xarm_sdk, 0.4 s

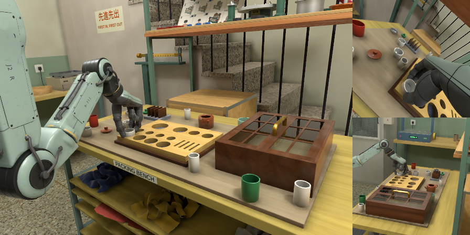R 478 83 60, 0 0 -100, 100 2 0, 39, tips 19 25 149, 31 83 150, 8 83 150, -13 51 67. Base. Camera -151 -499 351, 82 49 -29, 50 -87 -5
arm.set_servo_cartesian([477.9, 82.6, 59.9, 179.9, 0.2, 90.9])
arm.set_gripper_position(285)
arm.move_thumb(19.3, 25.2, 148.8)
arm.move_index(30.6, 82.6, 149.9)
arm.move_middle(8.3, 83.2, 149.8)
arm.move_ring(-13.5, 51.2, 67.1)
base.move(0.0, 0.0, 0.0)

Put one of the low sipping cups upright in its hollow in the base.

arm.set_servo_cartesian([478.0, 82.6, 60.8, 180.0, 0.3, 91.0])
arm.set_gripper_position(307)
arm.move_thumb(19.3, 23.1, 149.0)
arm.move_index(30.6, 83.6, 149.9)
arm.move_middle(8.3, 84.2, 149.8)
arm.move_ring(-13.4, 51.0, 67.4)
